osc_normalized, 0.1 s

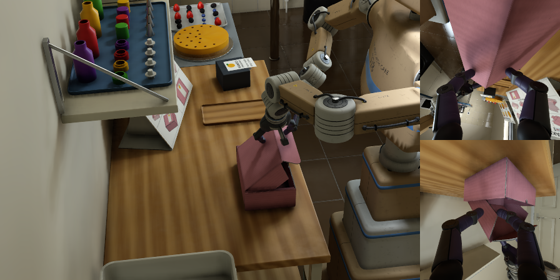R 378 -114 101, 64 62 -45, -70 71 -1, 23, tips 0 -20 146, 0 20 147. L 397 -15 162, -7 -52 -85, 97 16 -18, 57, tips 0 37 146, 0 -36 147. Base. Camera 660 1454 1237, -4 -81 -59, -99 9 -6

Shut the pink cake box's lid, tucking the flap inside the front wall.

[0.029, -0.021, 0.000, -0.113, 0.063, 0.164, 0.63, 0.000, 0.000, 0.000, 0.000, 0.000, 0.000, -0.001, -0.003, 0.000, 0.000, 0.000, 0.000, 0.12, 0.000, 0.000, 0.000, 0.000, 0.000, 0.000, 0.000, 0.000, 0.000]
